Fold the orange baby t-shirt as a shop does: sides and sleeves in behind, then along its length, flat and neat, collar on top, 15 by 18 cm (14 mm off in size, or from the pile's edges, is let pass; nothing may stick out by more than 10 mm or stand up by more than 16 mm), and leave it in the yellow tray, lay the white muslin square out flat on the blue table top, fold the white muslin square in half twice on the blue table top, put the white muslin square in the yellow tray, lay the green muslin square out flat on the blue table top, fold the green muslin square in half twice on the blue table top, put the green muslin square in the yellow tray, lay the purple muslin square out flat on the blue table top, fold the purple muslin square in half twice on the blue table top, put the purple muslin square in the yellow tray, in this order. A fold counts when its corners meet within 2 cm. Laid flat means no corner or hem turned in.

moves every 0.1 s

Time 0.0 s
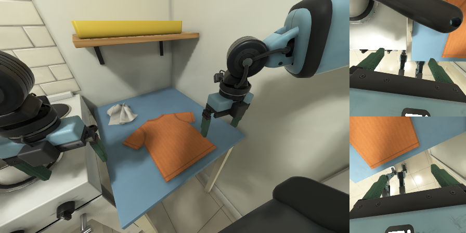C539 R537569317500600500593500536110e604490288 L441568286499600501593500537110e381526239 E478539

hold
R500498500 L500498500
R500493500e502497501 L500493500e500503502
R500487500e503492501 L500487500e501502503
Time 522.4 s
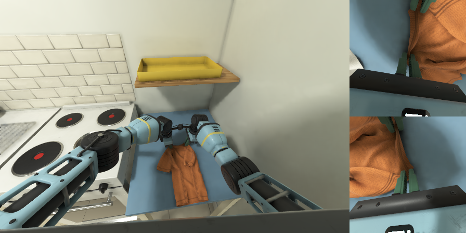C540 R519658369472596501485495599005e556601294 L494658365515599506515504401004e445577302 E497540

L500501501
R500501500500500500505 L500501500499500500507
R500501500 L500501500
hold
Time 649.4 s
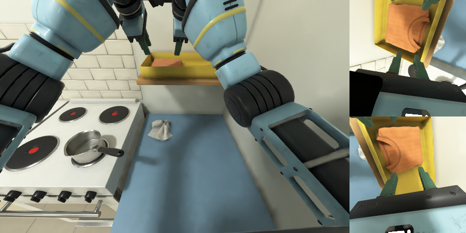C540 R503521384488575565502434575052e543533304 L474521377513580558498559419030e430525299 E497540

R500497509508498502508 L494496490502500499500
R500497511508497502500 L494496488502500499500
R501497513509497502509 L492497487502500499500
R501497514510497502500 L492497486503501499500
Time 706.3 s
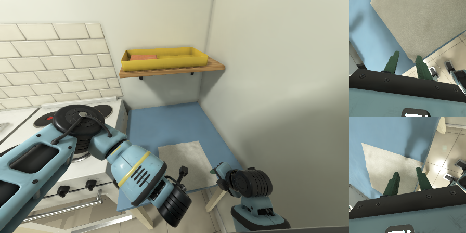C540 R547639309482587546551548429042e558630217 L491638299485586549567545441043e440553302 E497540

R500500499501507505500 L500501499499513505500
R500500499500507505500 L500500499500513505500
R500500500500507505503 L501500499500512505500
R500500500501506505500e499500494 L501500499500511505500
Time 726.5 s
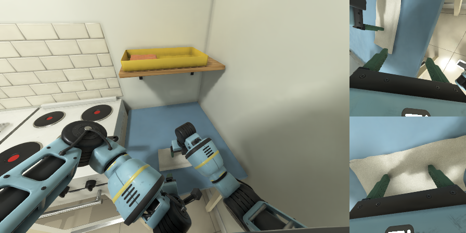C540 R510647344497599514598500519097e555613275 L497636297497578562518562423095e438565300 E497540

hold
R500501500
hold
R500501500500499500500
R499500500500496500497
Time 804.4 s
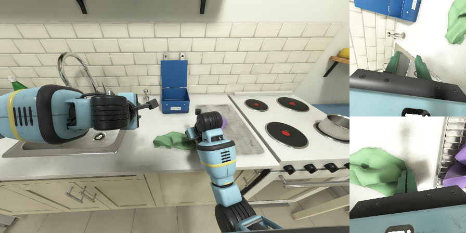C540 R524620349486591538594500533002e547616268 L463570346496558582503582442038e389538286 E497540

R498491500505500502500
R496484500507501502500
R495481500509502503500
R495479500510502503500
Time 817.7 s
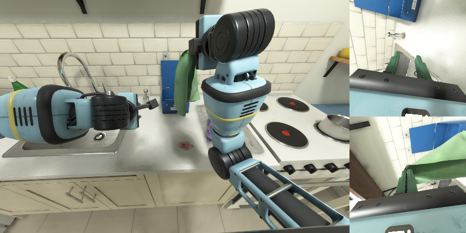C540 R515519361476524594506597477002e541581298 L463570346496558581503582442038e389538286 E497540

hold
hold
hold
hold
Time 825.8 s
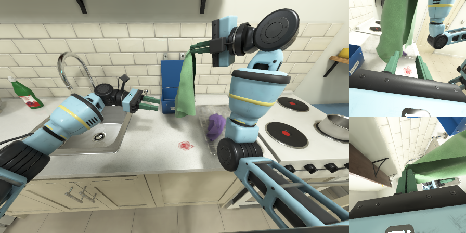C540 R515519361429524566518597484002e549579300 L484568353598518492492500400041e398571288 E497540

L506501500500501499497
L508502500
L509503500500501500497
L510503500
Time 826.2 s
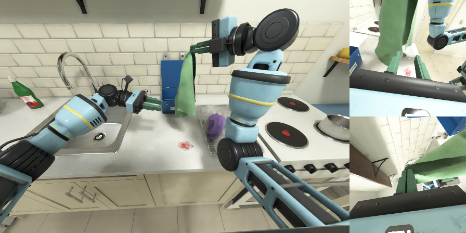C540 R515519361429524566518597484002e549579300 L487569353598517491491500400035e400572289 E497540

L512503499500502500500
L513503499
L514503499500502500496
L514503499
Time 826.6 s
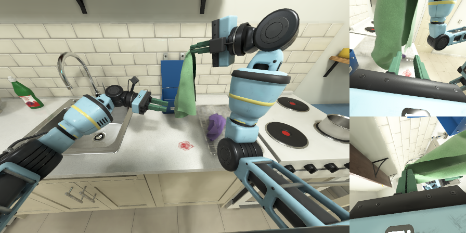C540 R515519361429524566518597484002e549579300 L493570352598517488488500401031e404573291 E497540

L514504499
L515504499499501500500
L515503499
L514503499e506498503
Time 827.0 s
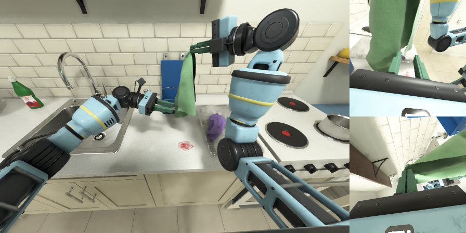C540 R515519361429524566518597484002e549579300 L499572352598517487487500401031e408574292 E497540

L513503499
L513502499
L513502498
L511502498
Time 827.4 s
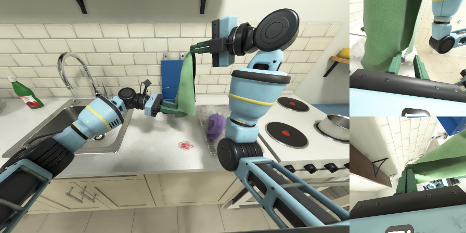C540 R515519361429524566518597484002e549579300 L505573351598517487487500401031e411574293 E497540

L509501499
L508501499
L506501499
L504501499
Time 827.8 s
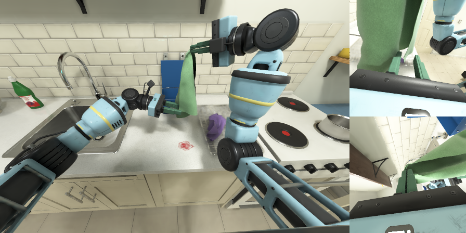C540 R515519361429524566518597484002e549579300 L508573351598517487487500401031e413574294 E497540

hold
hold
hold
hold
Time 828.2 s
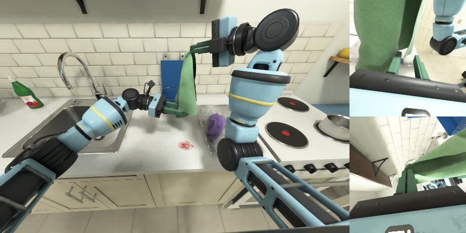C540 R515519361429524566518597484002e549579300 L508574351598517487487500401031e413574294 E497540

hold
L499499500
hold
hold
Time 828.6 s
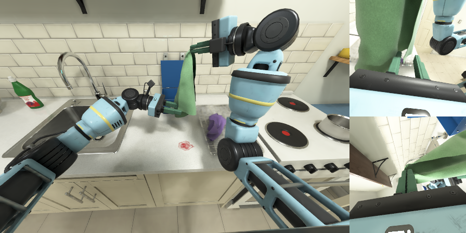C540 R515519361429524566518597484002e549579300 L508573351598517487487500401031e413574293 E497540

hold
hold
hold
hold
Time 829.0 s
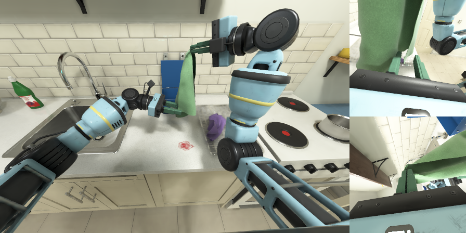C540 R515519361429524566518597484002e549579300 L508573351598517487487500401031e413574294 E497540

hold
hold
hold
hold
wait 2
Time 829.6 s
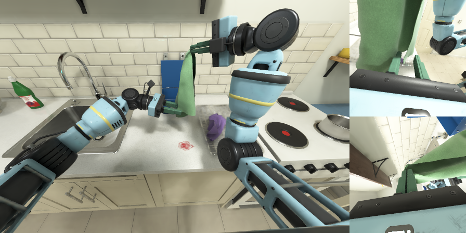C540 R515519361429524566518597484002e549579300 L508573351598517487487500401031e413574294 E497540

hold
hold
hold
hold
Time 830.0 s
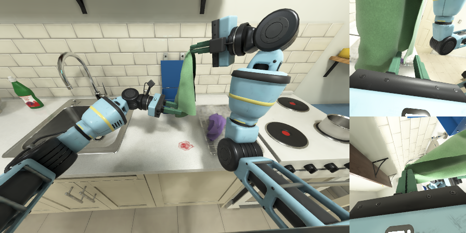C540 R515519361429524566518597484002e549579300 L508573351598517487487500401031e413574294 E497540

hold
hold
hold
hold
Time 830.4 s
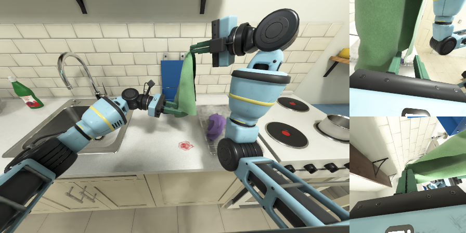C540 R515519361429524566518597484002e549579300 L508573351598517487487500401031e413574294 E497540

L501500501501500500492
L501500501501500500484
L502500502
L502501502499500500494
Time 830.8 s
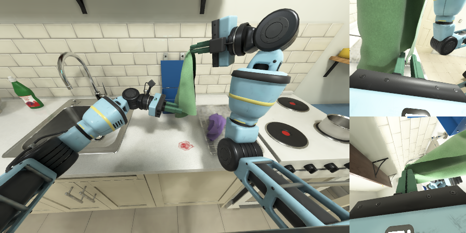C540 R515519361429524566518597484002e549579301 L508573352598517487487500401009e413574294 E497540

L502500502
L501500502500500500492
L501500502
L501500502
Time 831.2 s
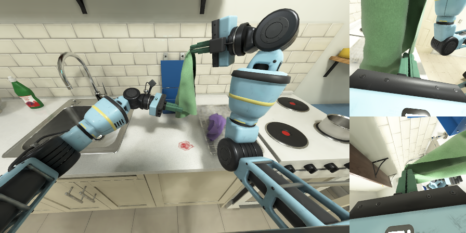C540 R515519361429524566518597484002e549579300 L509574352598517487487500401002e415574294 E497540

L501500502
hold
hold
hold
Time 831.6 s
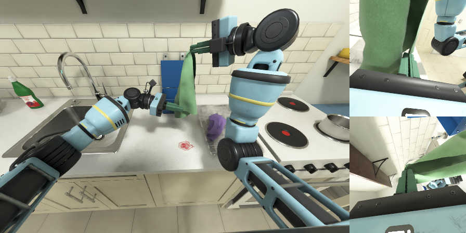C540 R515519361429524566518597484002e549579300 L509574353598517487487500401002e415574294 E497540

hold
hold
hold
hold
hold
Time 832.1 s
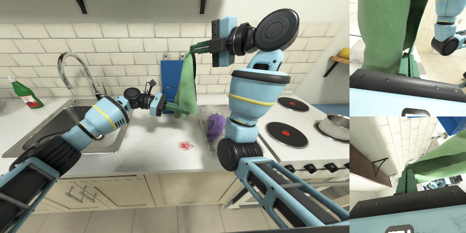C540 R515519361429524566518597484002e549579300 L509574353598517487487500401002e415574294 E497540

R501500501 L499498500501498502500
R502500501500501500500 L498495501503497504500
R502499501500502500500 L497493501504496505500
R502500502500503500500 L496492501505495505500
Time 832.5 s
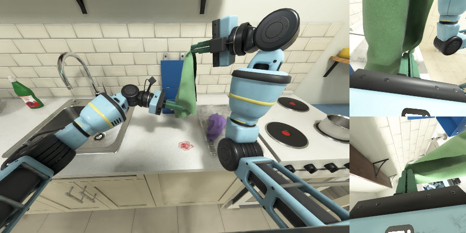C540 R516519362430524567517597483002e549579301 L508571353597523493492504400002e412572294 E497540

R503500502500503500500 L496492502505495506500
R504500502499503500500 L495491502505494507500
R504500502499503500500 L495490502506493508500e484480499
R504500503500503500500 L494490503507493508500e484478499
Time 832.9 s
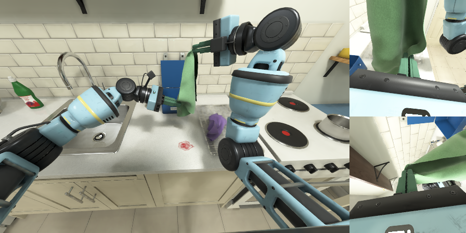C540 R517519363432525569517597482002e549579301 L506568354595532503499510401002e406566294 E497540

R504499503500504500500 L494488503507493508500
R504499503499504500500 L494488503507492509500
R504499503499504499500 L493486503508492510500
R505500503500504499500 L492486503508491510500
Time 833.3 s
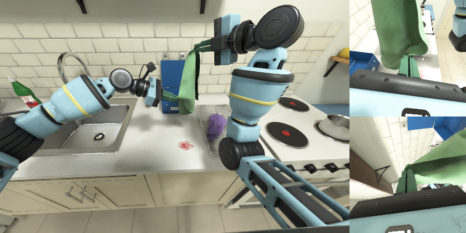C540 R519518364437526573516597480002e550578301 L503562355588544519510524403002e401555293 E497540

R505500503500505500500 L491485503509491511500
R505500503499505500500 L492484503509491511500
R505499503499505500500 L492483504509490511500
R506499504499505500500 L491484504509490512500
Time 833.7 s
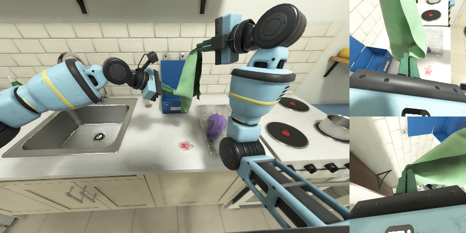C540 R521518365442527577515596478002e550578301 L500556356577552536517536408002e397542291 E497540

R506500504500505500500 L490483504509490512500e498464494
R506500504500505500500 L490483503509490512500
R506500503499505500500 L490482503510489512500
R506499503499505500500 L490482503510489512500
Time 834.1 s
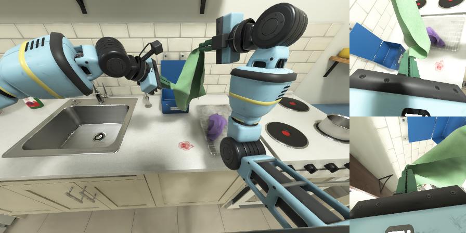C540 R523518367448527581513596476002e551578301 L496549358561558554523552418002e397528289 E497540

R506499504499505500500 L489481503509490512500
R506500504499505500500 L489481503509490512500
R506500503500505500500 L490481503510489512500
R506500503500505499500 L490481503509489512500
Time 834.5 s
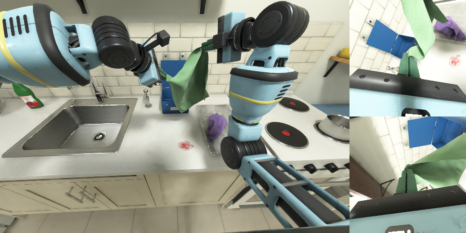C540 R526518368455528585511596474002e551577301 L491540359538558572525569432002e400518287 E497540

R506500503499505499500 L490481503509490512500
R505499503499505500500 L490482503509490511500e512478495
R505500503499505500500 L491482502509491510500
R505500503500505500500 L491482501509491510500
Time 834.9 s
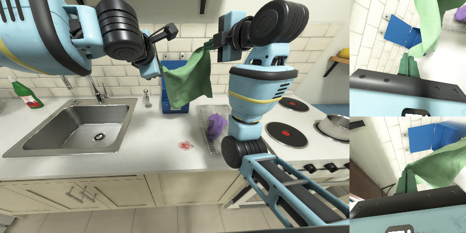C540 R529518370461529587510596472002e552577302 L487532360518552584521581445002e405509286 E497540

R505500503499504500500 L491484502508491510500
R504499503499504500500 L492484502507492510500
R505499503500504500500 L492484501507492509500
R504500502500504500500 L492486501507492508500
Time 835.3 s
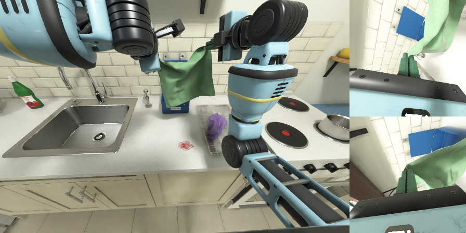C540 R530518371466530589508595471002e552576302 L483526361503545589516588456002e410503285 E497540

R504500502500503500500 L493487501506493508500
R503500502499503500500 L494487501506494508500
R503500502499503500500 L494489501505494507500
R503499501 L495490500505495506500
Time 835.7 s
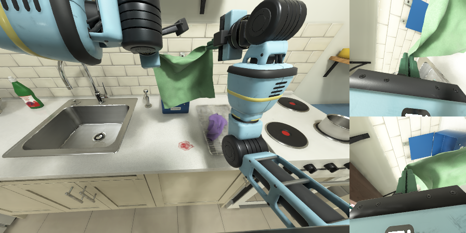C540 R532518372470531590507595470002e552576302 L480520361488536593510593465002e414500284 E497540

R503499501500502500500 L496490500504496505500e508491496
R503500501500502500500 L496492500504496504500
hold
hold
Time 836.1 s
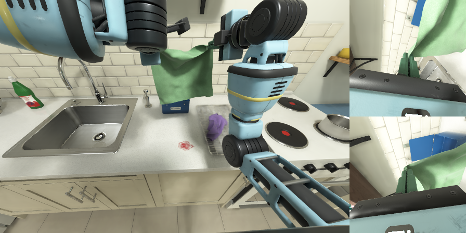C540 R533518372472531591507595470002e552575302 L479517361483531594507595470002e417497283 E497540

hold
hold
hold
hold
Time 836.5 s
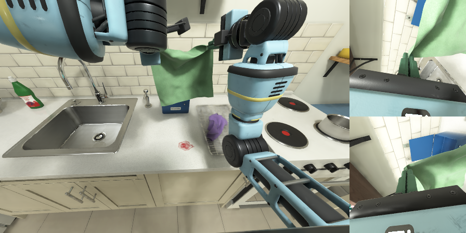C540 R533518372472531591507595470002e552575302 L479517361483531594507595470002e417497283 E497540

hold
hold
hold
hold
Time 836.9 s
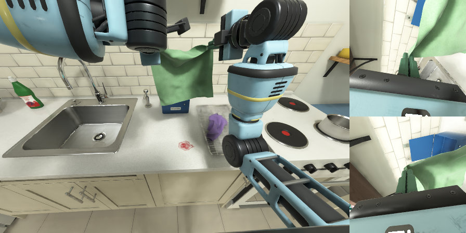C540 R533518372472531591507595470002e552575302 L479518361483531594507595470002e417497282 E497540

hold
hold
hold
hold
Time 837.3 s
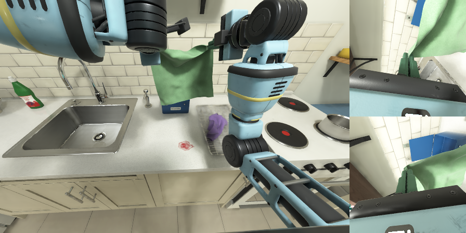C540 R533518372472531591507595470002e552575302 L479518361483531594507595470002e417497283 E497540

hold
hold
hold
hold
hold
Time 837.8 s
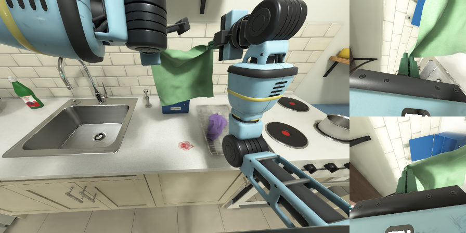C540 R533518372472531591507595470002e552575302 L479518361483531594507595470002e417497282 E497540

hold
B500499500
B500498500
B500497500
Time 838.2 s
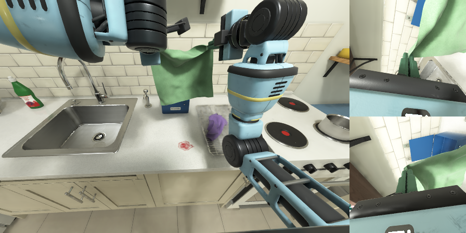C540 R533518372472531591507595470002e552575302 L479518361483531594507595470002e417497283 E497540

B500496499
B500494499
B501493499
B501492500
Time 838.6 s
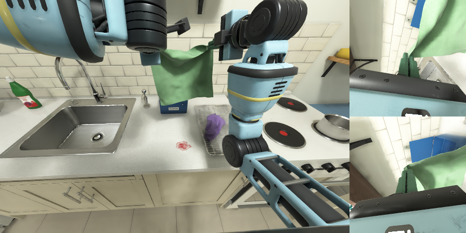C540 R533518372472531591507595470002e552576302 L479517361483531594507595470002e416497283 E497540

B501491499
B500489499
B500488499
B501487499
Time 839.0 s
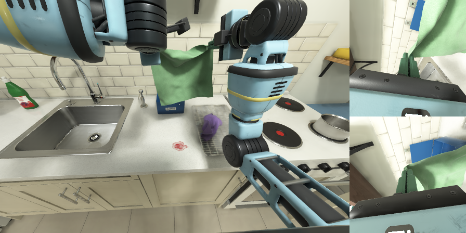C540 R533518372472531591507595470002e552575302 L479517361483531594507595470002e416497283 E497540

B501486499
L500500501 B501485499
B501484498
B501482498
